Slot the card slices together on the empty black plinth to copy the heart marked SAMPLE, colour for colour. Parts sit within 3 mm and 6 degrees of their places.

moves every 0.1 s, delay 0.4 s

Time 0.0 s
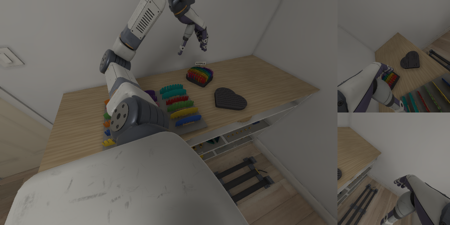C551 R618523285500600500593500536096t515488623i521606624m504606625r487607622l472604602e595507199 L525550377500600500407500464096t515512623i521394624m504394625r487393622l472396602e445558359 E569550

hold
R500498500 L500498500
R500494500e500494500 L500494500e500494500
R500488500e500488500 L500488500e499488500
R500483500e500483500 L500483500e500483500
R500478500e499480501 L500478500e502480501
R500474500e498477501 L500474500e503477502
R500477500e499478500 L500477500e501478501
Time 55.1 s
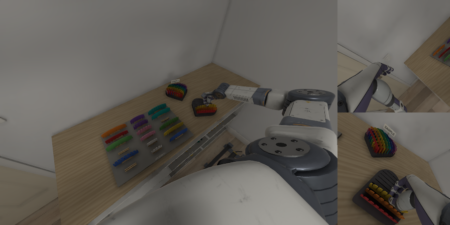C550 R571654397504600493483507598000t516541624i522554622m505553624r490541567l479538563e612567312 L351549241500600500545500411096t515512623i521394624m504394625r487393622l472396602e376558163 E474550

R501502500
R500503500
hold
R500500500
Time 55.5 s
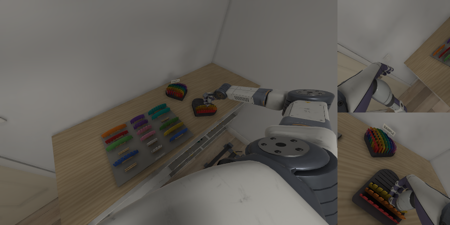C551 R572655397502600493483508598000t516541624i522554622m505553624r490541567l479538563e612568312 L351549241500600500545500411096t515512623i521394624m504394625r487393622l472396602e376558163 E474550

hold
hold
hold
hold
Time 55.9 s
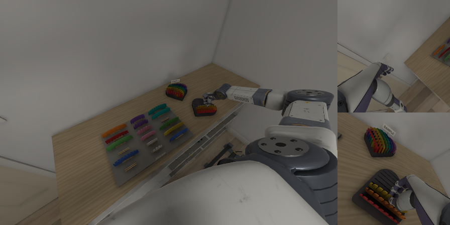C550 R572655397502600493483507598000t516541624i522554622m505553624r490541567l479538563e612568313 L351549241500600500545500411096t515512623i521394624m504394625r487393622l472396602e376558163 E474550

hold
Rt499493501i500504500m500504500
Rt499492500i499504500
Ri499504500m501504500
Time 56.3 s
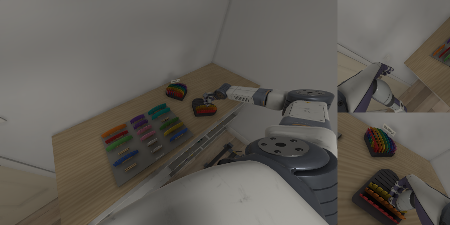C550 R572655397502600493483507598000t516541624i522554622m505553624r490541567l479538563e612568312 L351549241500600500545500411096t515512623i521394624m504394625r487393622l472396602e376558163 E474550

Rt499494500i499504500m501504500
Rt499499500i500506501m500504499
Rt499500501i501507501m499505500
Rt500504501i501507502m499506501
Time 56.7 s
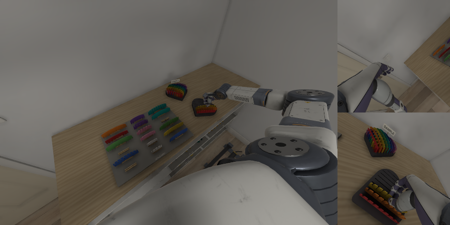C551 R572655397502600493483508598006t515536624i521557622m505556624r490541567l479538563e612568312 L351549241500600500545500411096t515512623i521394624m504394625r487393622l472396602e376558163 E474550

Rt500505501m500505501
Rt501503500
Rt500499500m500502501
Ri499500501
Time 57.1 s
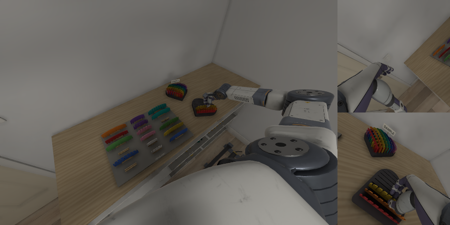C551 R572655397502600493483507598013t515534624i521563623m505561623r490541567l479538563e612568312 L351549241500600500545500411096t515512623i521394624m504394625r487393622l472396602e376558163 E474550

Ri499499501m499501501
R501499500
R501493500
R498485499
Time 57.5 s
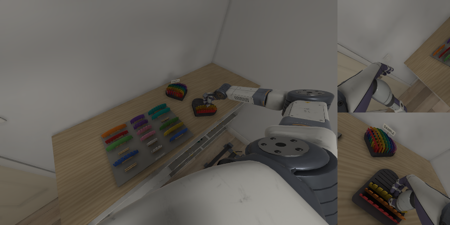C550 R572655397502600493483508598014t515537625i522567624m505565625r490541567l479538563e612568312 L351549241500600500545500411096t515512623i521394624m504394625r487393622l472396602e376558163 E474550

R486483493500497501500
R473485485501494501500
R458492478501492500500
R448498473501491500500
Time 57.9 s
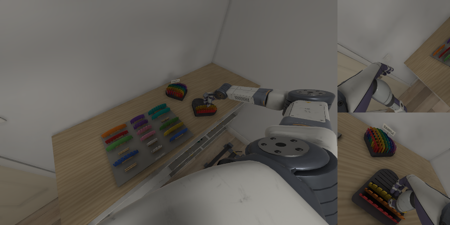C551 R572653397502600493483507598015t515536625i521566625m504566625r490541567l479538563e613566312 L351549241500600500545500411096t515512623i521394624m504394625r487393622l472396602e376558163 E474550

R442502471501490501500
R442502470501490501500
R443502469501490501500
R443502470501490501500e485514512
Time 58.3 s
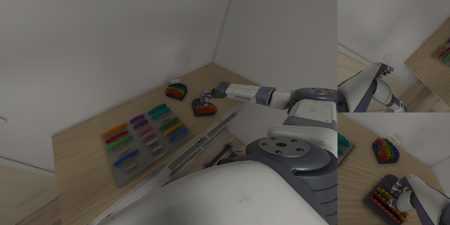C550 R558648390502600494474506596015t515536625i521566625m504566625r490541567l479538563e613566312 L351549241500600500545500411096t515512623i521394624m504394625r487393622l472396602e376558163 E474550

R442502470502490501500
R443501471502490501500
R448502472501491501500
R455501476501492501500
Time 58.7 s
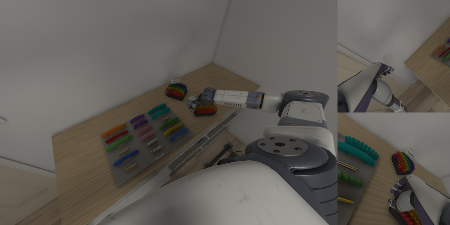C550 R533649376502600497459504591015t515536625i521566625m504566625r490541567l479538563e608572315 L351549241500600500545500411096t515512623i521394624m504394625r487393622l472396602e376558163 E474550

R465501481500494501500
R476501488500496501500
R487501494
hold
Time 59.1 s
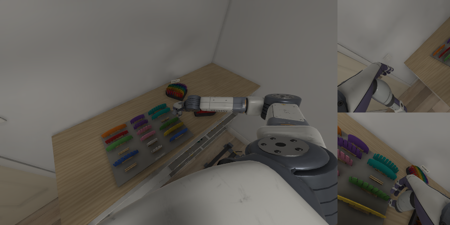C551 R507650363500600500446500584015t515536625i521566625m504566625r490541567l479538563e599581320 L351549241500600500545500411096t515512623i521394624m504394625r487393622l472396602e376558163 E474550

hold
R501500500
R500501500
R500505500
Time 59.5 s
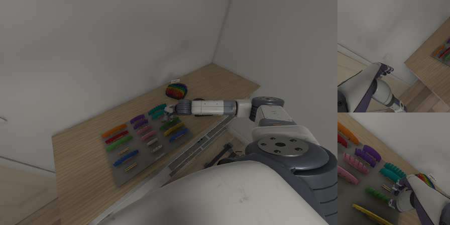C550 R501650360500600500443500582015t515536625i521566625m504566625r490541567l479538563e595584322 L351549241500600500545500411096t515512623i521394624m504394625r487393622l472396602e376558163 E474550

R500510501500500499500
R500511501
R499509501
R499505501e498499502
hold
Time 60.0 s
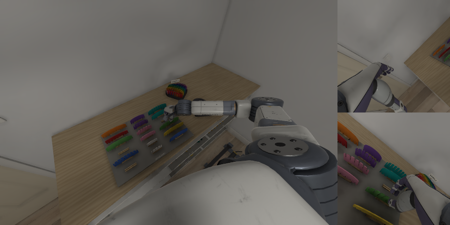C550 R501652360500600500443500582015t515536625i521566625m504566625r490541567l479538563e594585322 L351549241500600500545500411096t515512623i521394624m504394625r487393622l472396602e376558163 E474550

hold
hold
Rt501507498i500496500m500496500
Ri501493499m500496501
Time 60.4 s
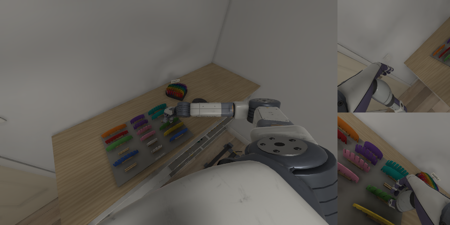C551 R500655360500600500443500582015t515536625i521566625m504566625r490541567l479538563e593585322 L351549241500600500545500411096t515512623i521394624m504394625r487393622l472396602e376558163 E474550

Ri501493499m500496501
Ri500492498m500495500
Ri499493498m500494499
Rt500502500i499493497m500494498
Rt500504500i499492497m500494498
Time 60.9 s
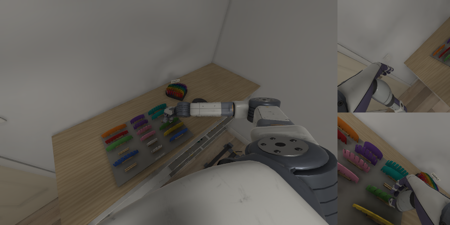C550 R500655360500600500443500582005t516541623i521561625m504563626r490541567l479538563e593585322 L351549241500600500545500411096t515512623i521394624m504394625r487393622l472396602e376558163 E474550

Rt500507499i500492496
Rt500508498m500495498
Rt501510497i500492497m501494498
Rt501512496m501494498
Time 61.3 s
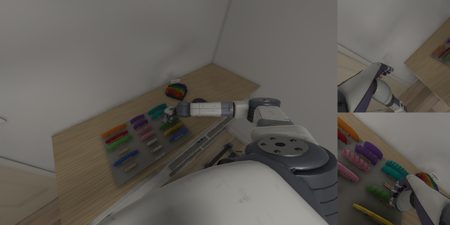C550 R501655360500600500443500582000t516541623i521555623m504556625r490541567l479538563e593585322 L351549241500600500545500411096t515512623i521394624m504394625r487393622l472396602e376558163 E474550

Rt501512495m501493497
R500499500
R500494500
R501486501
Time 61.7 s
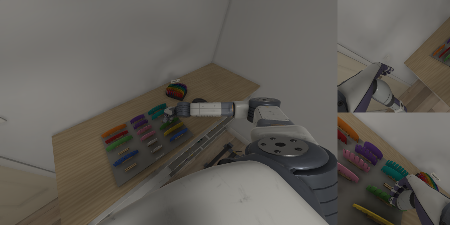C550 R501655360500600500443500582000t516541624i522554623m504554625r490541567l479538563e593585322 L351549241500600500545500411096t515512623i521394624m504394625r487393622l472396602e376558163 E474550

R507478504500502500500
R516474510500504499500
R531480518499507499500
R545489526498510498500
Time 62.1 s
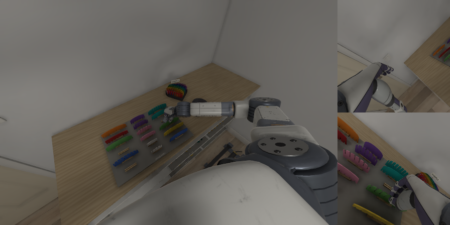C551 R501653360500600500443500582000t516541624i522553623m505553625r490541567l479538563e594584322 L351549241500600500545500411096t515512623i521394624m504394625r487393622l472396602e376558163 E474550

R551494529498511498500
R552494530499510498500
R551495530499510498500
R552495530499511498500
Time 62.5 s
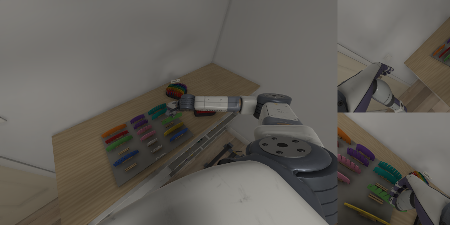C550 R511644366502600499450502586000t516541624i522553623m505553624r490541567l479538563e602577320 L351550241500600500545500411096t515512623i521394624m504394625r487393622l472396602e376558163 E474550

R552495530499511498500
R553494530499511498500
R553495530499511498500e506489496
R550495529499510498500e504490498
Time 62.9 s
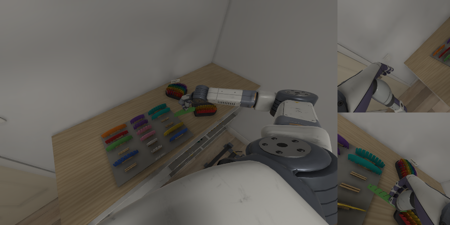C550 R533641379504600496464505593000t516541624i522553623m505553624r490541567l479538563e609569315 L351549241500600500545500411096t515512623i521394624m504394625r487393622l472396602e376558163 E474550

R546495527499510498500
R539496523499508498500
R530497518499506498500
R520498512500504499500
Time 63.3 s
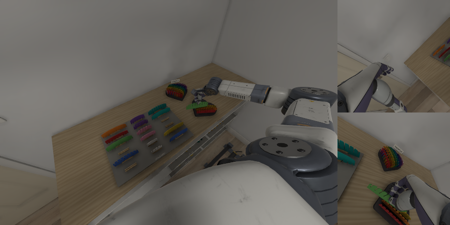C550 R556639392506600493480508598000t516541624i522553623m505553624r490541567l479538563e613565313 L351549241500600500545500411096t515512623i521394624m504394625r487393622l472396602e376558163 E474550

R510499506
hold
hold
hold
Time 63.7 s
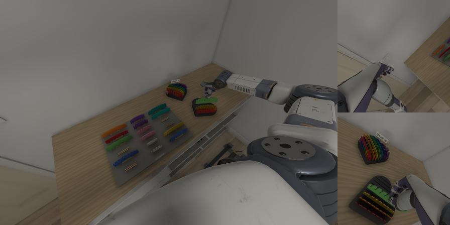C551 R573637401507599491491510599000t516541624i522553623m505553624r490541567l479538563e612564313 L351549241500600500545500411096t515512623i521394624m504394625r487393622l472396602e376558163 E474550

R500512499499498497500
R501524499498495494500
R501527500499496494500
R501523500500499496500
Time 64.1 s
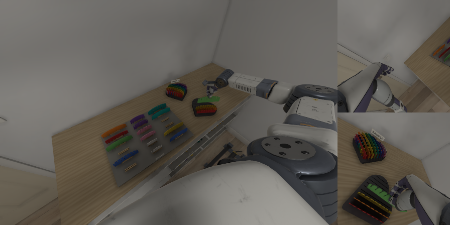C550 R573637402508599491492509599000t516541624i522553623m505553624r490541567l479538563e612564313 L351549241500600500545500411096t515512623i521394624m504394625r487393622l472396602e376558163 E474550

R500514499
hold
hold
hold
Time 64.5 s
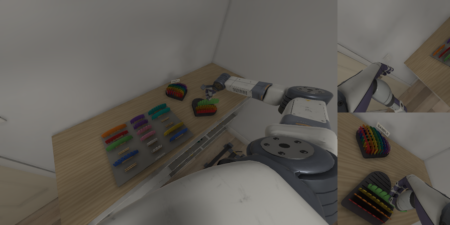C551 R574646401515598490488512599000t516541624i522553623m505553624r490541567l479538563e610568315 L351549241500600500545500411096t515512623i521394624m504394625r487393622l472396602e376558163 E474550

hold
R500502501
R500504501
R499505501
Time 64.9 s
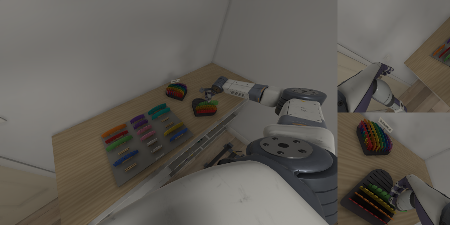C550 R574649401516598490488512599000t516541624i522553623m505553624r490541567l479538563e609569315 L351549241500600500545500411096t515512623i521394624m504394625r487393622l472396602e376558163 E474550

R498503501
R497501501
R496500501
R496500500501500500500
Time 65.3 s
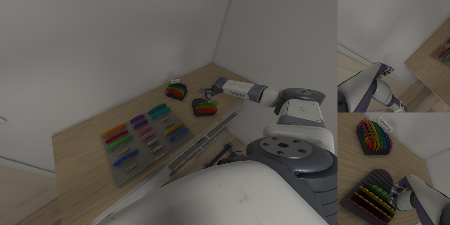C550 R574650402516598490488512599000t516541624i522553623m505553624r490541567l479538563e609570316 L351549241500600500545500411096t515512623i521394624m504394625r487393622l472396602e376558163 E474550

R496500500502500500500
R496500500503499500500
R496500499503499501500
R497501498503500501500
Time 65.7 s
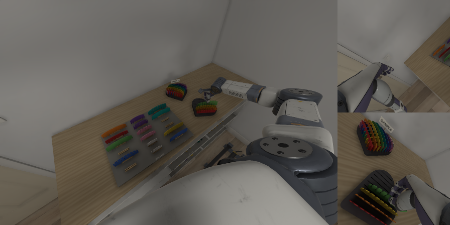C551 R572650402516598491488511599000t516541624i522553623m505553624r490541567l479538563e608570316 L351549241500600500545500411096t515512623i521394624m504394625r487393622l472396602e376558163 E474550

R497501497503500502500
R497501497502500503500
R498502498500500503500
R499503499500500504500
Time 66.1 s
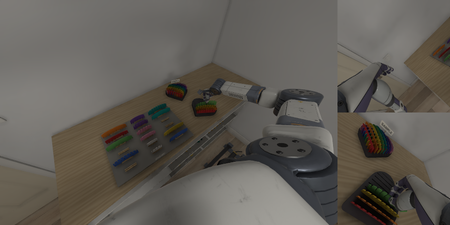C550 R571651402515599495487507599000t516541624i522553623m505553624r490541567l479538563e609570315 L351549241500600500545500411096t515512623i521394624m504394625r487393622l472396602e376558163 E474550

R501504500500500505500
R503504500499500505500
R503504500499500506500
R503504500500500505500
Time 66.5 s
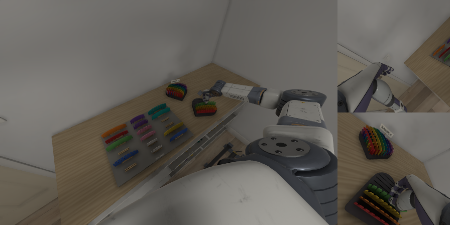C550 R570651401510599497487505599000t516541624i522553623m505553624r490541567l479538563e610570314 L351549241500600500545500411096t515512623i521394624m504394625r487393622l472396602e376558163 E474550

R503504501500500503500
R503503501499500501500
R502502501
R501502500
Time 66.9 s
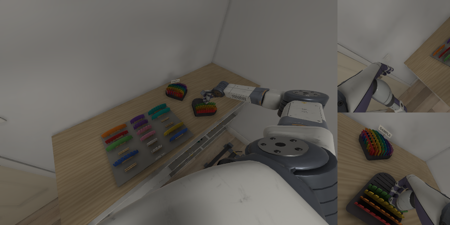C550 R571653401502600496487504599000t516541624i522553623m505553624r490541567l479538563e611569313 L351549241500600500545500411096t515512623i521394624m504394625r487393622l472396602e376558163 E474550

R501502500
R500502500
R500502500
R500503500
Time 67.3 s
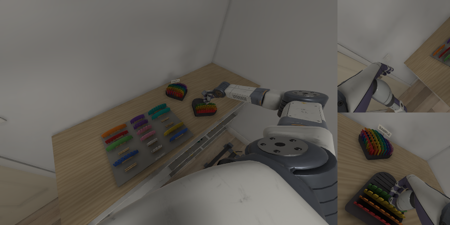C551 R572654401502600495487505599000t516541624i522553623m505553624r490541567l479538563e611570314 L351549241500600500545500411096t515512623i521394624m504394625r487393622l472396602e376558163 E474550

hold
R500500500
hold
hold
hold
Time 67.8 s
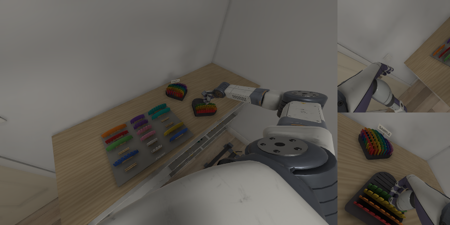C550 R572654401501600495487505599000t516541624i522553623m505553624r490541567l479538563e610570314 L351549241500600500545500411096t515512623i521394624m504394625r487393622l472396602e376558163 E474550

hold
hold
Rt499493501i500504500m500504500
Rt500492500i499504500
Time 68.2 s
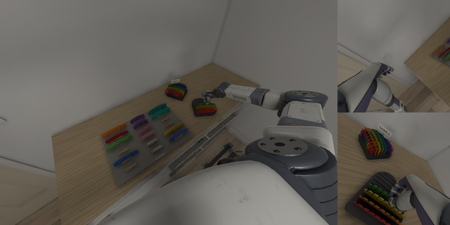C550 R572654401502600495487505599000t516541624i522553623m505553624r490541567l479538563e610570314 L351549241500600500545500411096t515512623i521394624m504394625r487393622l472396602e376558163 E474550

Rm501504500
Rt500494500i499504500m501504500
Rt499498501i500505501m500504500
Rt499500501i501505501m499505500
Rt499503501i501506501m499505500
